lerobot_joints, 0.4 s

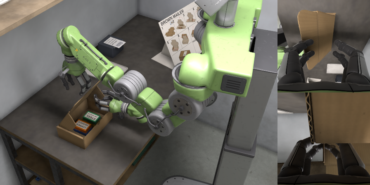R joints -39 -23 28 88 -65 -59 7, 555 -60 109, 98 -19 -9, 19 98 -1, 0, tips 18 -6 146, 18 6 146, -18 7 146, -18 -6 146. L joints -16 31 71 15 70 -160 -104, 592 51 252, 0 1 -100, 98 -19 0, 55, tips 19 36 147, 18 -35 146, -18 -35 146, -18 36 147. Torso joints 685. Base. Camera -15 1018 1202, 24 -71 -66, -95 -32 0
{"right_j1.pos": -39.1, "right_j2.pos": -22.6, "right_j3.pos": 27.7, "right_j4.pos": 88.1, "right_j5.pos": -65.0, "right_j6.pos": -59.1, "right_j7.pos": 6.8, "right_grip.pos": 0, "right_thumb_x.pos": 18.1, "right_thumb_y.pos": -6.1, "right_thumb_z.pos": 145.7, "right_index_x.pos": 18.4, "right_index_y.pos": 6.2, "right_index_z.pos": 145.6, "right_middle_x.pos": -18.4, "right_middle_y.pos": 6.6, "right_middle_z.pos": 146.0, "right_ring_x.pos": -18.4, "right_ring_y.pos": -6.0, "right_ring_z.pos": 145.5, "left_j1.pos": -16.2, "left_j2.pos": 31.2, "left_j3.pos": 71.2, "left_j4.pos": 14.6, "left_j5.pos": 70.5, "left_j6.pos": -160.3, "left_j7.pos": -104.0, "left_grip.pos": 44, "left_thumb_x.pos": 18.6, "left_thumb_y.pos": 35.7, "left_thumb_z.pos": 146.9, "left_index_x.pos": 18.4, "left_index_y.pos": -35.5, "left_index_z.pos": 146.4, "left_middle_x.pos": -18.4, "left_middle_y.pos": -34.9, "left_middle_z.pos": 146.2, "left_ring_x.pos": -18.4, "left_ring_y.pos": 35.6, "left_ring_z.pos": 146.9, "t1.pos": 685.2, "forward.pos": 0.0, "left.pos": 0.0, "turn_left.pos": 0.0}

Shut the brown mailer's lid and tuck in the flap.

{"right_j1.pos": -39.1, "right_j2.pos": -22.5, "right_j3.pos": 27.6, "right_j4.pos": 88.0, "right_j5.pos": -65.2, "right_j6.pos": -59.2, "right_j7.pos": 7.2, "right_grip.pos": 0, "right_thumb_x.pos": 18.1, "right_thumb_y.pos": 16.1, "right_thumb_z.pos": 132.6, "right_index_x.pos": 18.4, "right_index_y.pos": -25.3, "right_index_z.pos": 124.5, "right_middle_x.pos": -18.4, "right_middle_y.pos": -26.2, "right_middle_z.pos": 124.9, "right_ring_x.pos": -18.4, "right_ring_y.pos": 24.1, "right_ring_z.pos": 125.6, "left_j1.pos": -16.2, "left_j2.pos": 27.5, "left_j3.pos": 74.7, "left_j4.pos": 15.1, "left_j5.pos": 70.9, "left_j6.pos": -160.5, "left_j7.pos": -103.6, "left_grip.pos": 44, "left_thumb_x.pos": 18.6, "left_thumb_y.pos": 35.7, "left_thumb_z.pos": 146.9, "left_index_x.pos": 18.4, "left_index_y.pos": -35.1, "left_index_z.pos": 146.4, "left_middle_x.pos": -18.4, "left_middle_y.pos": -34.4, "left_middle_z.pos": 146.1, "left_ring_x.pos": -18.4, "left_ring_y.pos": 35.6, "left_ring_z.pos": 146.9, "t1.pos": 685.1, "forward.pos": 0.0, "left.pos": 0.0, "turn_left.pos": 0.0}
